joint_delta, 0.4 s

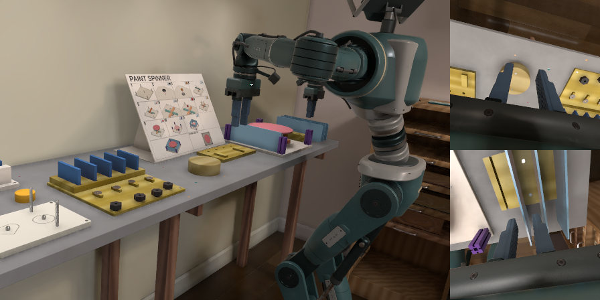R joints 68 78 -73 116 -96 88 37, 379 -364 119, 0 0 -100, 0 -100 0, 22. L joints 81 99 -77 134 94 -92 36, 280 382 179, 0 0 -100, -1 100 0, 34. Torso joints 391. Base. Camera -315 1342 389, 53 -81 -25, -81 -57 10

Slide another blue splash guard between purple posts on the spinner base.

R509430473409479485478492 L499500499500499501500500 B500500500
